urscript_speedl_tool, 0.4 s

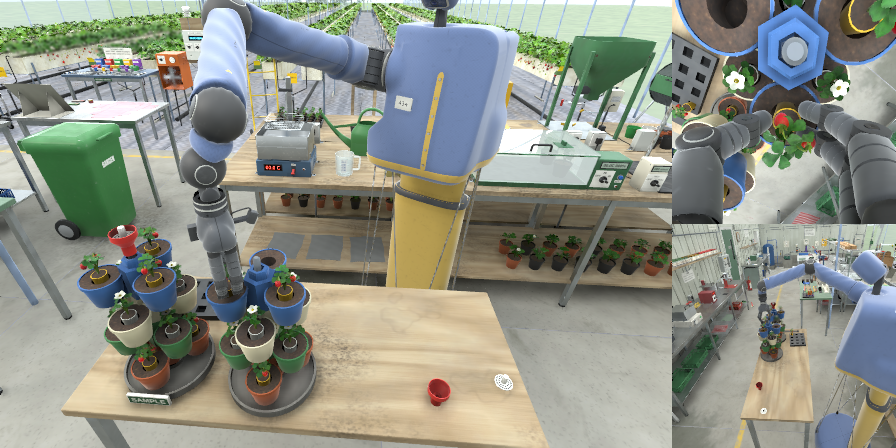R -233 516 573, -1 100 0, 44 0 -90, 28, tips 0 -25 177, 15 25 178, -15 26 178. Base. Camera 895, 0 54 84, 100 -1 0

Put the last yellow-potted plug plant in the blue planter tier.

speedl(in_tool([-0.001, 0.001, -0.032, 0.00, 0.00, 0.00]), a=5)
rq_move(168)
set_thumb([0.000, -0.030, 0.000])
set_index([0.000, 0.023, 0.000])
set_middle([0.000, 0.023, 0.000])
set_base([0.000, 0.000, 0.000])
